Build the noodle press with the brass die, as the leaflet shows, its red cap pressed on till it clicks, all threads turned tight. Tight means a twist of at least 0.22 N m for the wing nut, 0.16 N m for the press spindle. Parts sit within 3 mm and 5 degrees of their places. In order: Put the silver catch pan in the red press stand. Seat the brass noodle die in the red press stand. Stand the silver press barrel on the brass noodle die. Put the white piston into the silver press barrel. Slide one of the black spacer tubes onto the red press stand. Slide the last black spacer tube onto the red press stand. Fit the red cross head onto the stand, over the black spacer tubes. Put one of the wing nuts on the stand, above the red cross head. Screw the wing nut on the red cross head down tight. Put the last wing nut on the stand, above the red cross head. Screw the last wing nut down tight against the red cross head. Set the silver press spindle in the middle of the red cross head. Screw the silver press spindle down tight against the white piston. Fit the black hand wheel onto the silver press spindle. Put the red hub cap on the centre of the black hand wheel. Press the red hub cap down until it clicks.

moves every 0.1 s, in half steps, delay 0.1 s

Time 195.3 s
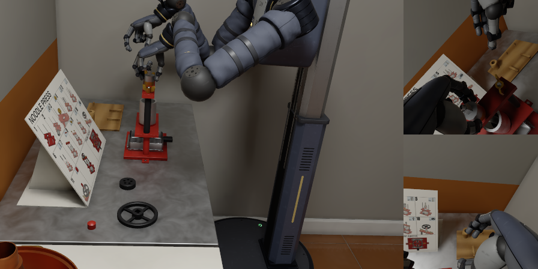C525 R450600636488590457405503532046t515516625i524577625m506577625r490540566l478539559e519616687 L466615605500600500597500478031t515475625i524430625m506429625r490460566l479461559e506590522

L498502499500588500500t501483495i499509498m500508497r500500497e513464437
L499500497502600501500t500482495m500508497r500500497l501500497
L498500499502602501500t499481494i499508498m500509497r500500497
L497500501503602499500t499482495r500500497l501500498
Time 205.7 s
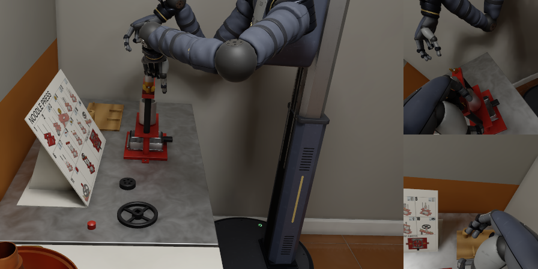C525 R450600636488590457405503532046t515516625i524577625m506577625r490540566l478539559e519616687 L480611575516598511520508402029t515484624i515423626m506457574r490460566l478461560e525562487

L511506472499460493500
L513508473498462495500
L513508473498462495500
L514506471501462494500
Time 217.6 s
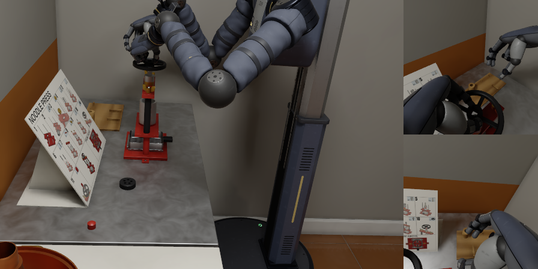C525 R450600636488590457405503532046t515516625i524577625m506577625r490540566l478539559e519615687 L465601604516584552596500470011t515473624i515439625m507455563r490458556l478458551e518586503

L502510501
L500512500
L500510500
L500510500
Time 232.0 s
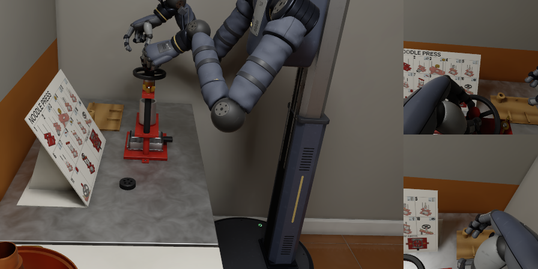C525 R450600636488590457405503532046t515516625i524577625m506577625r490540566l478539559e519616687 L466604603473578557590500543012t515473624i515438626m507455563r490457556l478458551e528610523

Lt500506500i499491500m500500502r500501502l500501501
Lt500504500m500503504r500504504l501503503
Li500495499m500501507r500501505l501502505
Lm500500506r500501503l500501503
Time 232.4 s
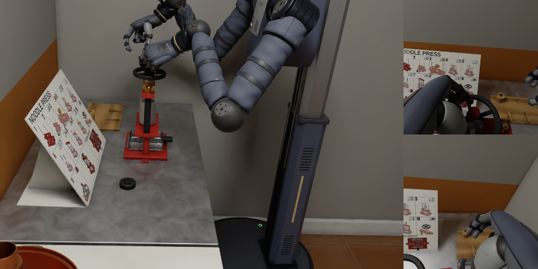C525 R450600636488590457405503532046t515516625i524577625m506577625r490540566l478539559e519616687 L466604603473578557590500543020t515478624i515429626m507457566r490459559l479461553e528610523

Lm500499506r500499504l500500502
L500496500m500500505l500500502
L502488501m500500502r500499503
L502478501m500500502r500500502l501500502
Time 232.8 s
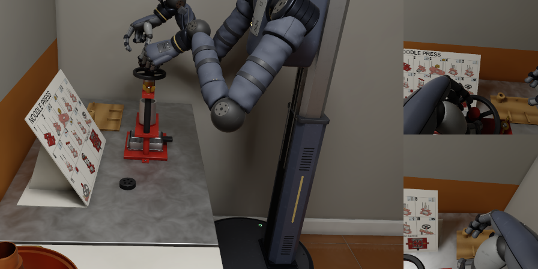C525 R450600636488590457405503532046t515516625i524577625m506577625r490540566l478539559e519616687 L466604603473578557590500543021t514478624i515428625m507457573r490459563l478461557e528610523

L503468504
L501472503r500501501l500500502
L502486501r500501501
L500496500l500500501
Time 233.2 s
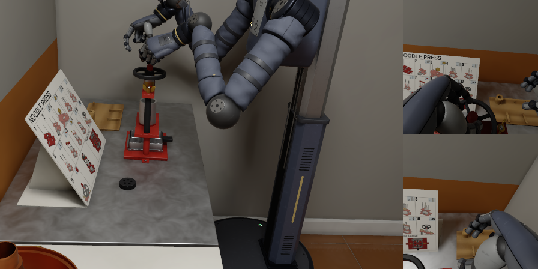C525 R450600636488590457405503532046t515516625i524577625m506577625r490540566l478539559e519616687 L466599604473578557590500543021t515478624i515428625m507457574r490459565l479461559e525609525

hold
Lr500500501
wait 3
L500500500
hold
hold
Lt501496500i500503500
hold
Lt500496500i500503500
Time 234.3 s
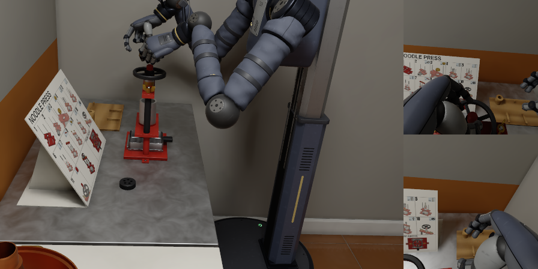C525 R450600636488590457405503532046t515516625i524577625m506577625r490540566l478539559e519616687 L466598604473578557590500543020t515477624i515429625m507457574r490460566l479461559e524609525

Lt500496500i500503500
Li500503500
Lt500497500i500503500
Lt500497500i500503500
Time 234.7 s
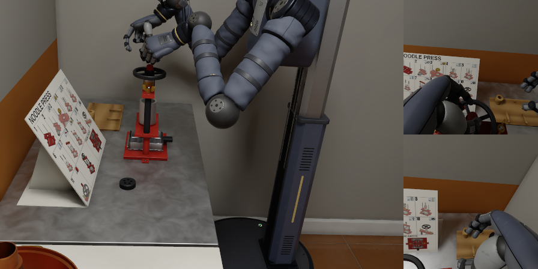C525 R450600636488590457405503532046t515516625i524577625m506577625r490540566l478539559e519616687 L466598604473578557590500543013t515472624i515433625m507457574r490460566l479461559e524609525

Lt500497500i500503500
Lt500497500i500503500
Lt500497500i500504500
Lt500497500
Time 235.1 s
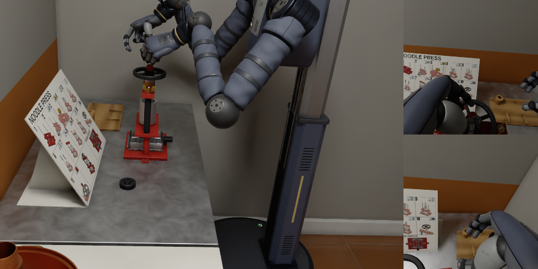C525 R450600636488590457405503532046t515516625i524577625m506577625r490540566l478539559e519616687 L466598604473578557590500543007t515469624i515436625m507457574r490460566l479461559e524609525

Lt499497500i500504500
Lt499497500i500504500
Lt500496500i501504500
Lt500496500i500504500
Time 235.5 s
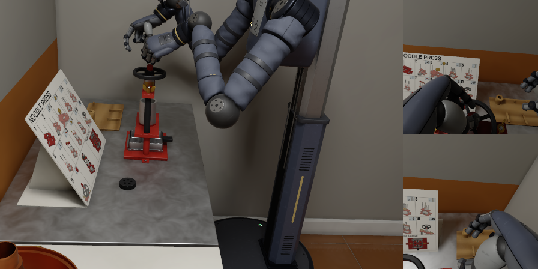C525 R450600636488590457405503532046t515516625i524577625m506577625r490540566l478539559e519616687 L466598604473578557590500543001t515465624i516441625m507457574r490460566l479461559e524609525

Lt500496500i500504500
Lt500496500i500504500
Lt500496500i500505500
Lt501497499i501504499
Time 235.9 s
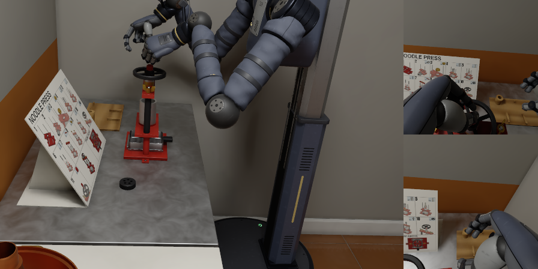C525 R450600636488590457405503532046t515516625i524577625m506577625r490540566l478539559e519616687 L466598604473578557590500543000t515460624i516446625m507457574r490460566l479461559e524609525

Lt502483493i503518492m500500498r500500498l500500498
Lt503477490i505523489m500500497r500500497l501500497
Lt501486495i500513494m500500497l501499497
L500504500t500497499i496503499m500500497r500500497l501499497
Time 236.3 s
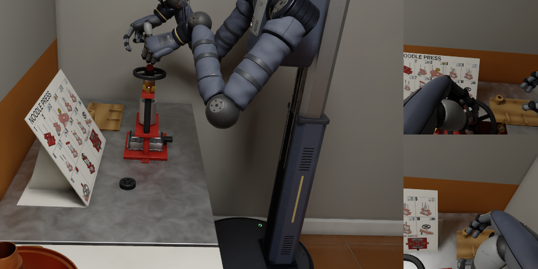C525 R450600636488590457405503532046t515516625i524577625m506577625r490540566l478539559e519616687 L466598604473578557590500543000t515457623i521450625m507457573r490460564l479461558e524609525

L500512500t501498499i499502499m500500497r500500497
L500518500i500503499m500500497r500500497l500500498
L500520500t502497499i501503499m500500497r499499498l500499499e510502489
L500520500
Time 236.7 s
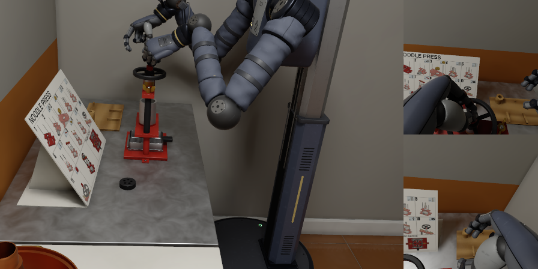C525 R450600636488590457405503532046t515516625i524577625m506577625r490540566l478539559e519616687 L466601604473578557590500543000t513459624i517448625m507457569r491460561l479460555e526610525

L500522500t501494498i501506498m500499500r500499500l500500501
L500528500t500493498m500500502r500500501
L498534499i500507498m500500503r500500502l500501502
L498534499i500508497
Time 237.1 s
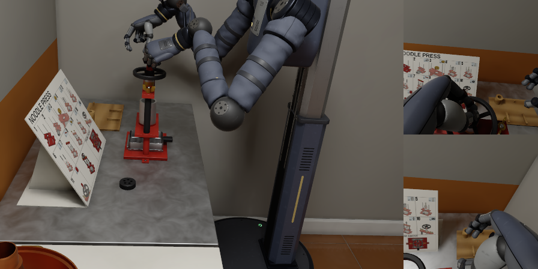C525 R451600636488590457405503532046t515516625i524577625m506577625r490540566l478539559e519616687 L466602604472576558590501543000t516459624i518447626m507456568r490459560l479460555e527610523

L499532497t498491497i500510496
Lt498489497i500511496
Lt498488496i500513495
Lt498487496i501514495
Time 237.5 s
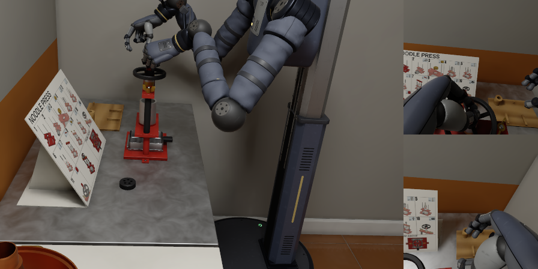C525 R451600636488590457405503532046t515516625i524577625m506577625r490540566l478539559e519616687 L466603604471576559590502543000t518459624i518447626m507456570r490459562l478460556e528610523

L503534495t499486495i502515494m500500499
L503538495496500494500t499485494i502516493r500500499
L502540496t498484494i501516493l501500499
L502542496t498483493i501518492
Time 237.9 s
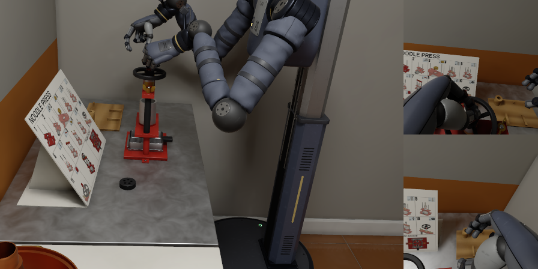C525 R451600636488590457405503532046t515516625i524577625m506577625r490540566l478539559e519616687 L466603604470575559591502542000t519458624i518448626m507456569r490459562l478460556e529611523

L502544496t498482493m500500499
L500542496t497481492i501520491r500500499
hold
Lt498479491i502522490
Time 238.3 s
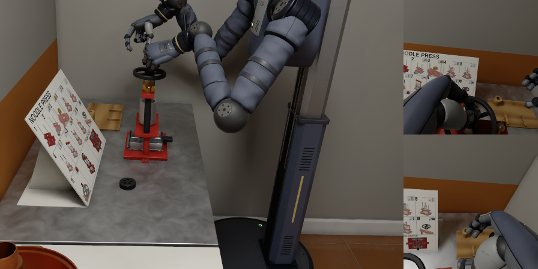C525 R451600636488590457405503532046t515516625i524577625m506577625r490540566l478539559e519616687 L466603604470575559590503542000t520458624i519448626m507456568r490459561l479460555e529611522

hold
R492492507 L502530496t498482492i502518491
R487474527 L504512497t496500498i500500498m500500502r500500502l500500501
R481464544 L504492497t495521500i497480500m499500505r500499503l500500502
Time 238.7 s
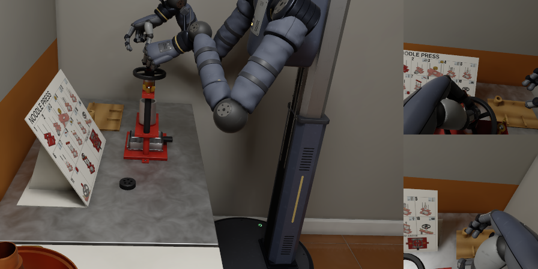C525 R450599637488590457405503532046t515516625i524577625m506577625r490540566l478539559e519615687 L466603604470575559590502543000t520458624i518448626m507456568r490459561l479460555e529611523

R480464555 L503474495t495528501i497474500m499500506r500499503e474486507
R482470556 L502452496t496529500i497474500r500500502l500500502
R485474553 L503442499t499513500i499488500m500500501r500500502l500500502
R490484539 L502440501t500503500i500497500r500501501
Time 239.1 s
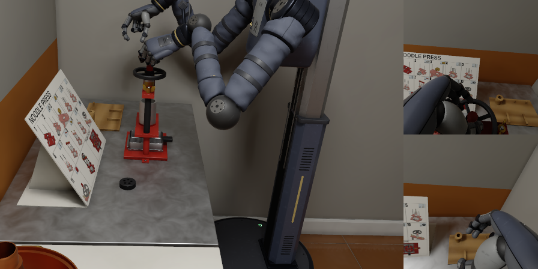C525 R446592647488590457405503532046t515516625i524577625m506577625r490540566l478539559e515612692 L466598603473577557590500543028t515483625i515423626m506457574r490458564l479460557e524609525

R495494520 L501442503i500501500r500501501l500500501
L500444500r500501501
L501450498
L501464498e473478509
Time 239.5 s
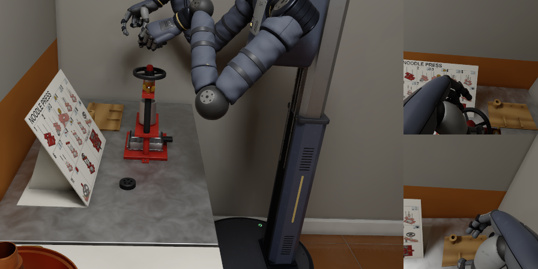C525 R445590653489590457405503532046t515516625i524577625m506577625r490540566l478539559e514610695 L466586604473577557590500543033t515486625i515420625m506457574r490460565l478460559e516604530

R501500498
L499496502
hold
hold
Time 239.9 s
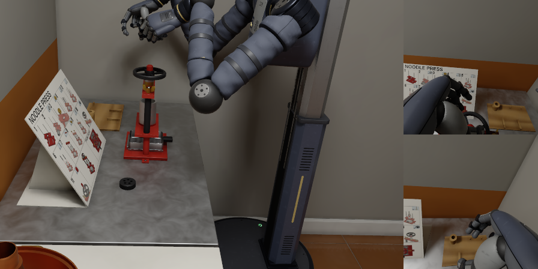C525 R445590653488590457405503532046t515516625i524577625m506577625r490540566l478539559e514610695 L466581604473577557590500543033t515486625i515420625m506457574r490460566l478460559e512601531

hold
hold
hold
hold
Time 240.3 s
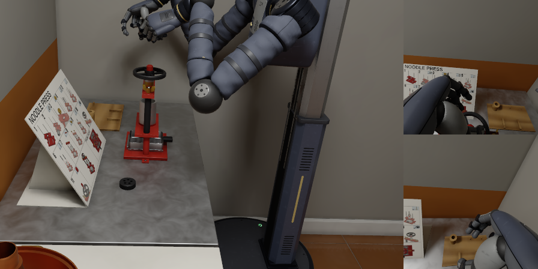C525 R445590653488590457405503532046t515516625i524577625m506577625r490540566l478539559e514610695 L466581604473577557590500543033t515486625i515420625m506457574r490460566l478460559e512601531

hold
hold
hold
hold
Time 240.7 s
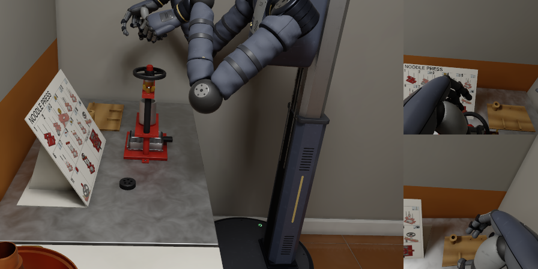C525 R445590653488590457405503532046t515516625i524577625m506577625r490540566l478539559e514610695 L466581604473577557590500543033t515486625i515420625m506457574r490460566l478460559e512601531

done
